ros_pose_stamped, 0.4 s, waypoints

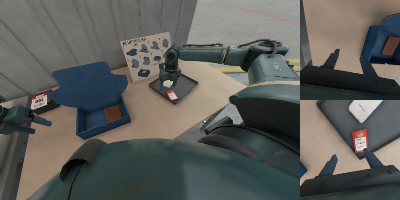R 458 -353 108, -1 0 -100, -13 -99 0, 77. L 476 289 138, 7 -21 -98, -8 -98 20, 60. Base. Head -28 50. Camera 97 -36 534, 57 -30 -77, -47 -88 0
right_pose: {position: {x: 0.4584, y: -0.3531, z: 0.1076}, orientation: {x: -0.998, y: 0.065, z: 0.004, w: 0.001}}
right_gripper: {position: 0.0774}
left_pose: {position: {x: 0.4762, y: 0.2893, z: 0.1380}, orientation: {x: 0.993, y: -0.034, z: 0.041, w: 0.104}}
left_gripper: {position: 0.0604}
base: {forward: 0.0000, left: 0.0000, turn_left: 0.000}
head: {pan: -0.487, tilt: 0.873}

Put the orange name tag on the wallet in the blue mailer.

right_pose: {position: {x: 0.4542, y: -0.4109, z: 0.1044}, orientation: {x: -0.997, y: 0.072, z: 0.006, w: -0.002}}
left_pose: {position: {x: 0.4762, y: 0.2893, z: 0.1380}, orientation: {x: 0.993, y: -0.034, z: 0.040, w: 0.104}}
base: {forward: 0.0000, left: 0.0001, turn_left: 0.000}
head: {pan: -0.486, tilt: 0.872}
